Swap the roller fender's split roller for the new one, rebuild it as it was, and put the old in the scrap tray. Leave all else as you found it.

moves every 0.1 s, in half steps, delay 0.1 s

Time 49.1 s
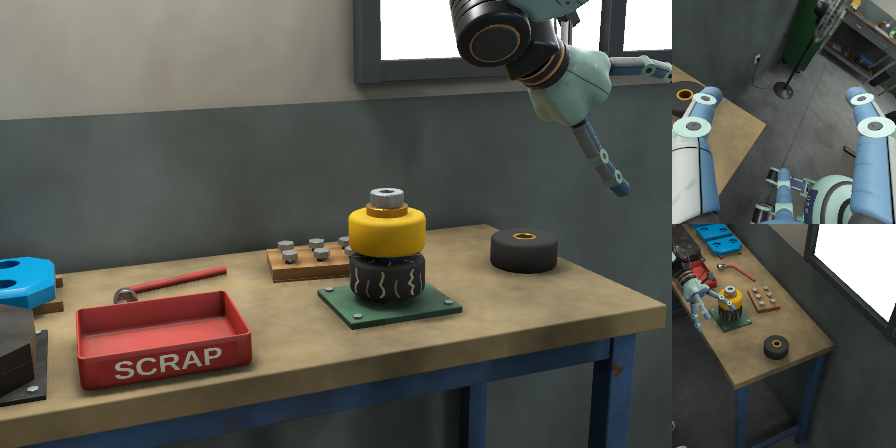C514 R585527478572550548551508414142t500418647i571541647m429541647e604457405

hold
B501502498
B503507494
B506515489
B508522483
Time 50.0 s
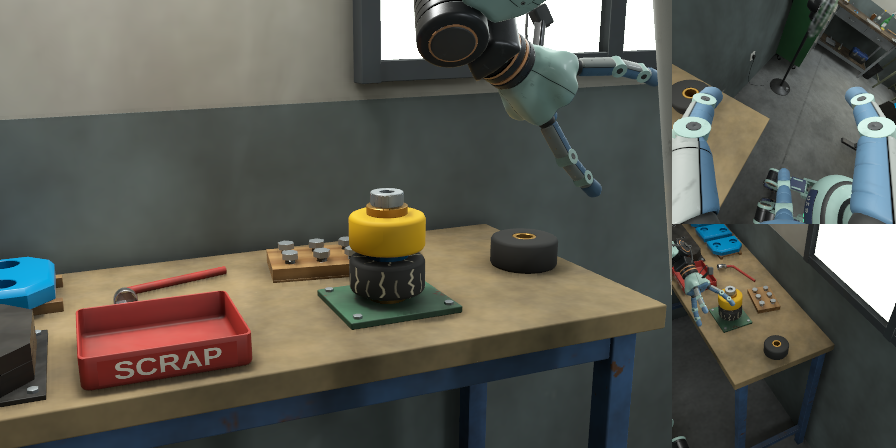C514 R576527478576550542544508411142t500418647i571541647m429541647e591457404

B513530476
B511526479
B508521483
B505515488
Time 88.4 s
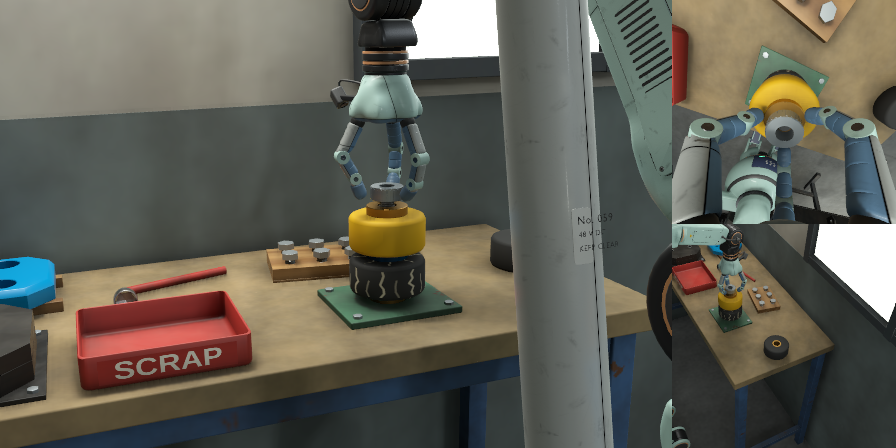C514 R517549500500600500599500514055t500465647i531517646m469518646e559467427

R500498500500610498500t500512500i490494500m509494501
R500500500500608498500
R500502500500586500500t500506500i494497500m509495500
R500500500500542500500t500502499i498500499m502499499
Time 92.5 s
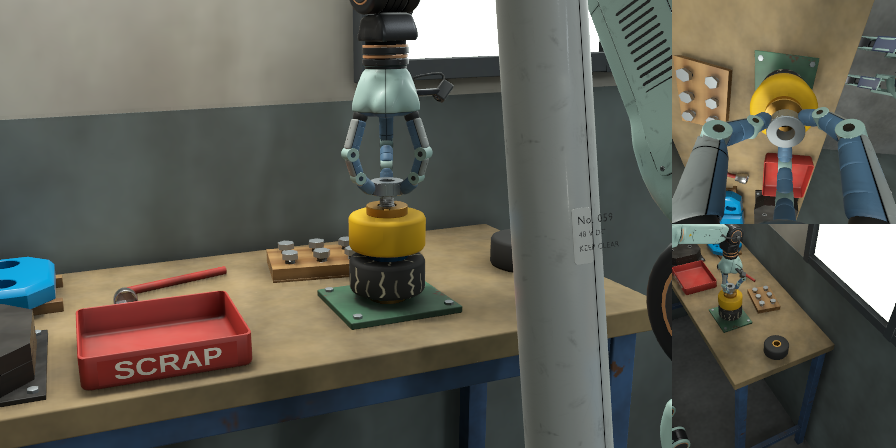C514 R517547500500600500494500400037t500476646i525512646m478514646e560467427

hold
hold
R500500500i466483479m532482480
hold
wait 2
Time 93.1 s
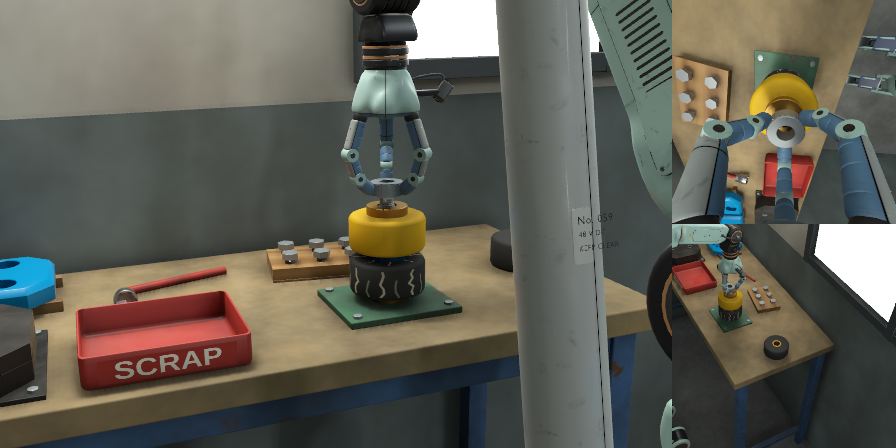C514 R517548500500600500494500400037t500476646i524513646m477514646e560467427

R496492496502504502500
R487486493504508504500
R473488484511516509500
R460496477517522513500
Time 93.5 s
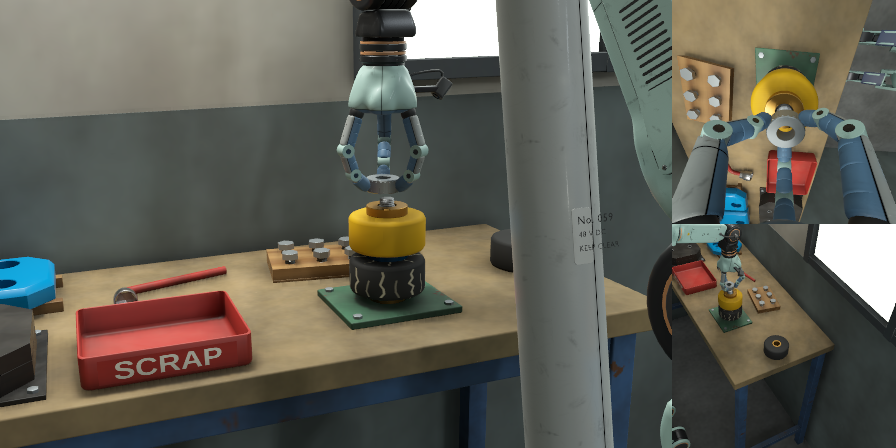C514 R515546499498600503489503401037t500476646i524513646m477514646e560466425

R456500473517524517500
R456504473517524519500
R456508473518524521500
R454512473516524523500
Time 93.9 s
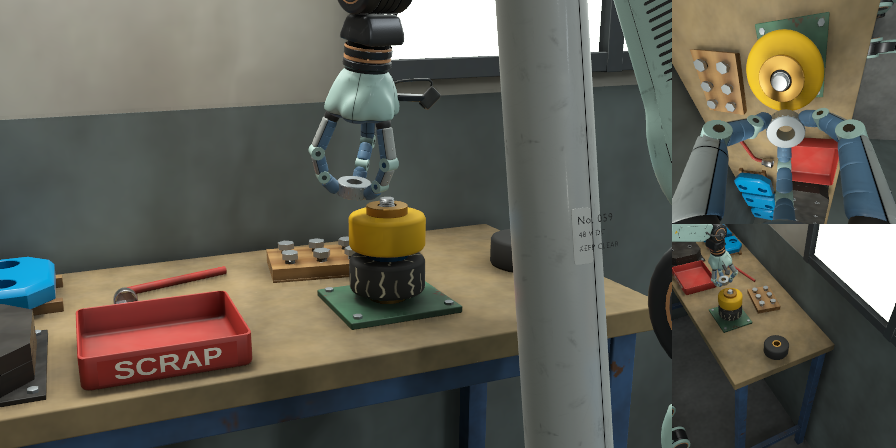C514 R504547494487598518471513405036t500476646i524513646m477514646e563462417

R456518475514524525500
R458524475512524525500
R458534475504526522500
R458542475495526516500
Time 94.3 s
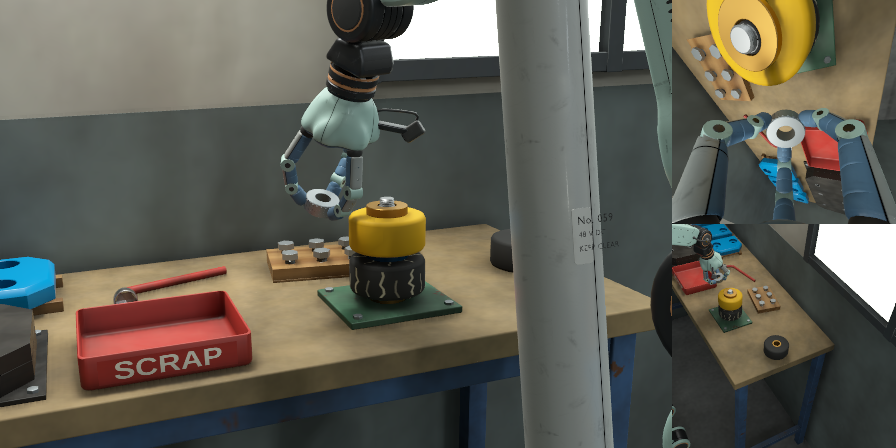C514 R494551489475592530451515414036t500476646i524513646m477514646e566460412

R463546481484526507500
R469548486478526498500
R475548490475524490500
R479548491475522488500
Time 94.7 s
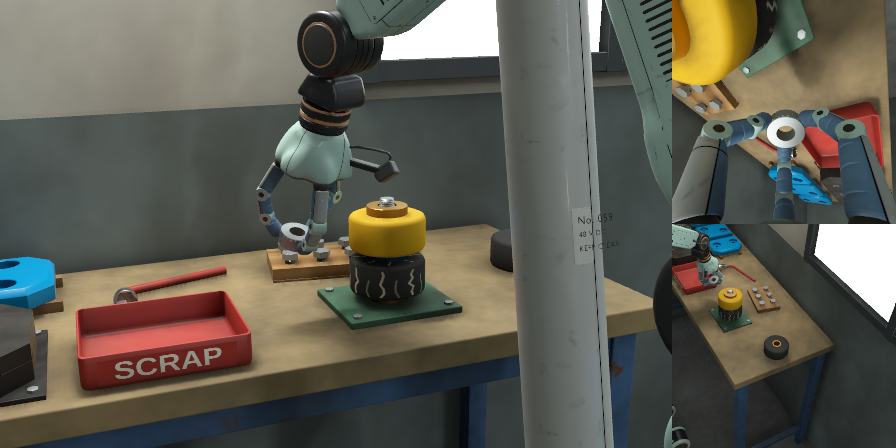C514 R487562485478594524434504425036t500476646i524513646m477514646e559462417

R484548495475522488500
R488550497477524486500
R492552499479524483500
R494554498481524483500
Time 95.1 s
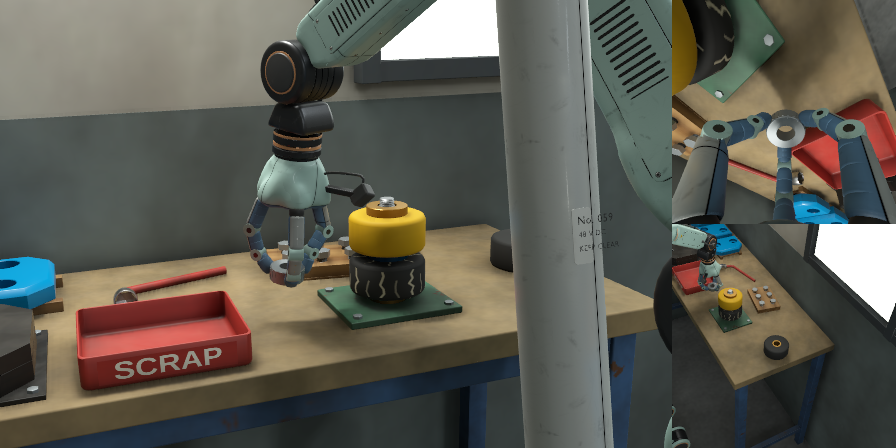C514 R484573483491599509422498437036t500476646i524513646m477514646e549470425

R496554500487520487500t500525487i466483479m532482480
R498554500491514493500
R500540500
R500526500500502500500
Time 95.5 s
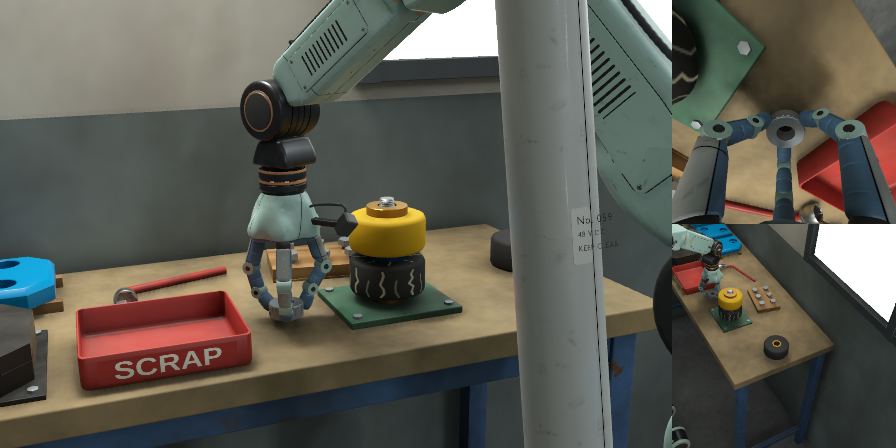C514 R483585483500600500414500448036t500476646i524514646m477513646e540478433

R500512498i466482478
R500504498500500500500
hold
hold
Rt500519491i473486485m525486486
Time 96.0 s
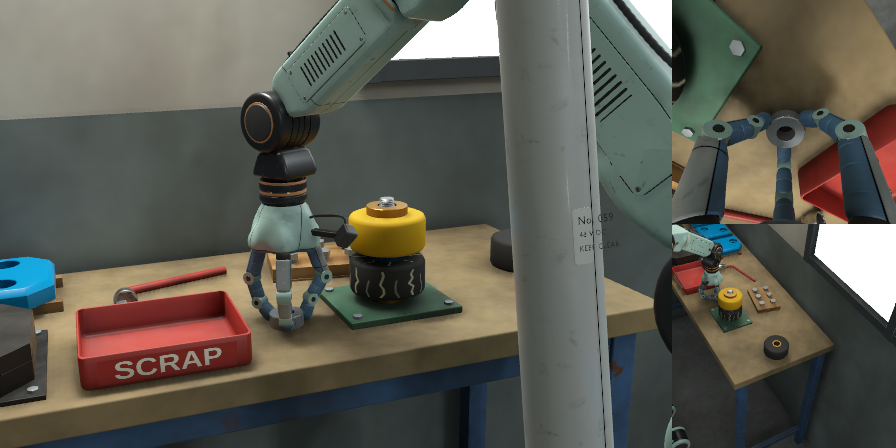C514 R483587483500600500414500449037t500476646i524514646m477514646e539479434

R500498500t500507498i490495497m509495497
R500486500t500499500i501500500m499500500
R500468500t500497500i503501500m498501500
R502444500507500508500t500495500i504502500m497502500
R504426500515500515500t500498500i501501500m500501500
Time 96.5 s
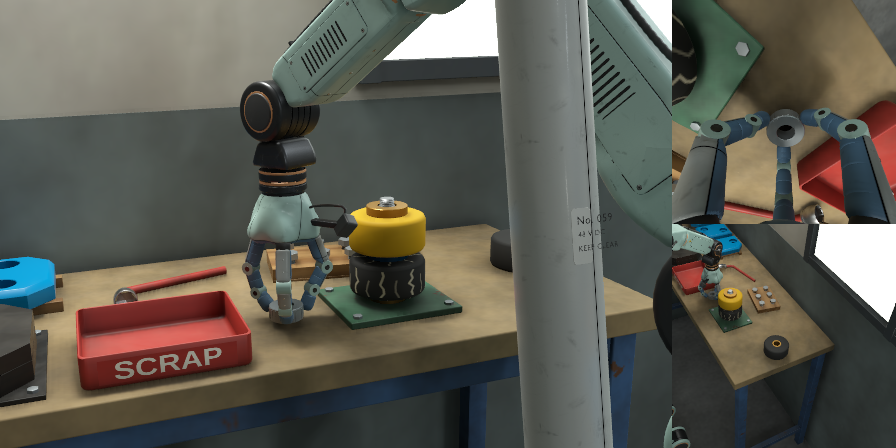C514 R483582483499600501414499449042t500473646i527515647m474515647e540478433

R510422501522500521500t500491500i506504500m493504500
R514424503524500522500t500486500i510506500m489507500
R519428507526500524500t500487500
R525430510526500524500
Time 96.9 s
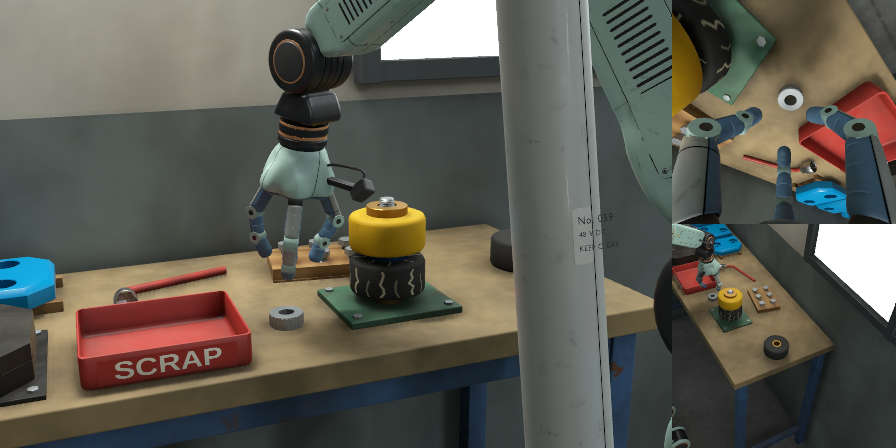C514 R485566484484597517415495448063t500461647i534520647m466520647e552467423

R537430515521502517500m497501500
R550432523515502509500
R556442530500500494500
R561454536485500481500
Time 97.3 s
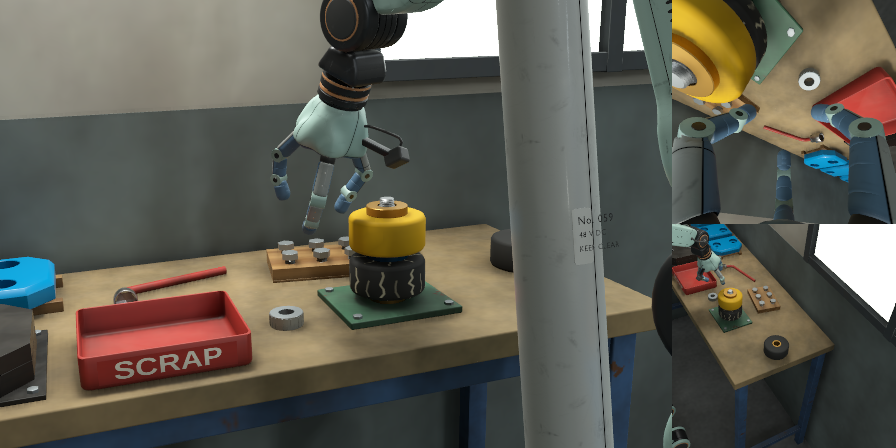C514 R494550488474592530415493448071t500456647i537521647m462522647e565460412

R559470536476500474500
R559480536474500474500
R561490536472500476500
R559498534472500480500
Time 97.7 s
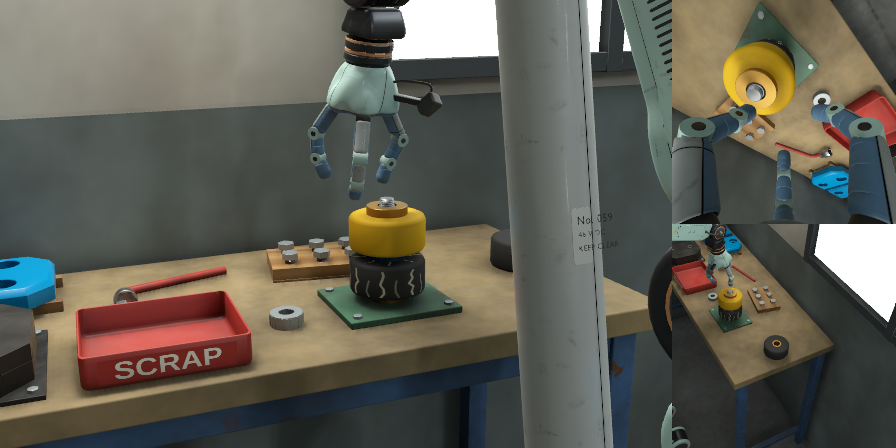C514 R508544495490599513414499448071t500456647i538521647m462522647e564461417

R544506527481500485500
R527510516489500491500
R515508507
R504502502498500498500
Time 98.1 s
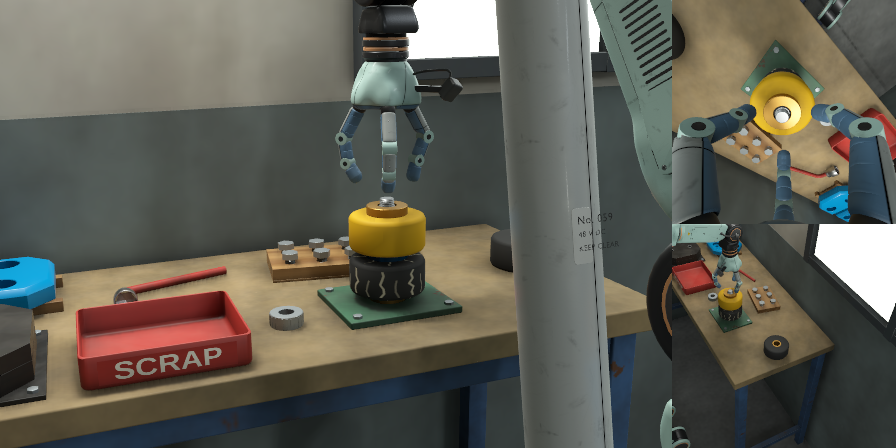C514 R517545500500600500414500448071t500456647i538521647m462522647e560466425

hold
hold
R500512500
R500524500
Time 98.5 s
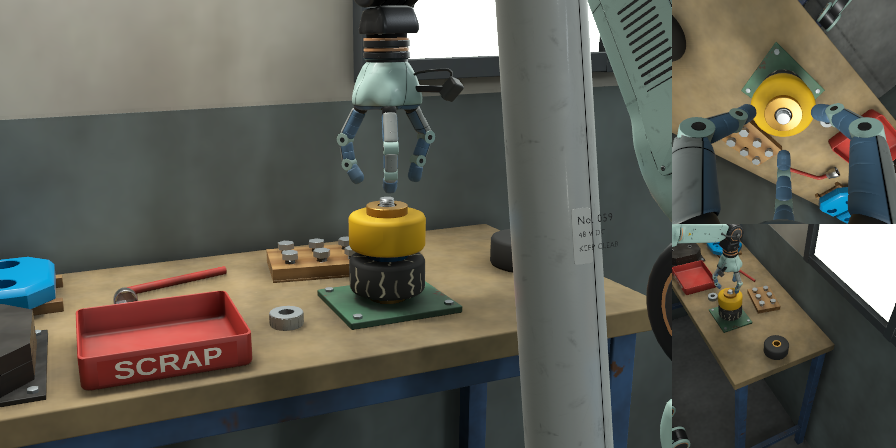C514 R517545500500600500414500448071t500456647i538521647m462522647e560466426

R500536500
R500540500
R500536500
R500524500
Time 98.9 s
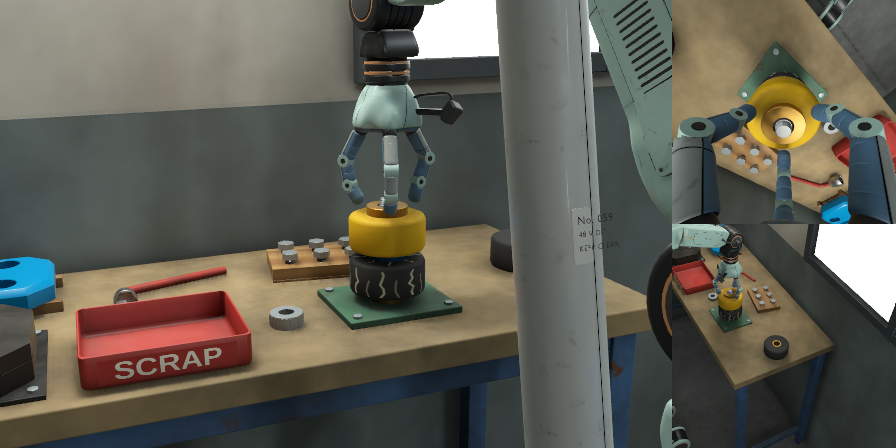C514 R517553500500600500414500448071t500456647i538521647m462522647e559467427

hold
R500508500
Ri501501500
hold
R500506500
R500502500
R500498500t500506500i495498500m505498500
Rt500512500i490494500m510494500
